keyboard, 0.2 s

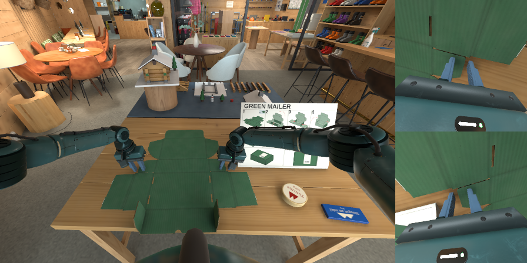R 128 573 450, -14 98 11, -99 -13 -2, 30. L -270 574 440, 13 99 1, -99 13 -2, 30. Base. Head -1 39. Camera 589, 0 63 78, 100 0 0

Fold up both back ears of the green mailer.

R> f2 L> f3
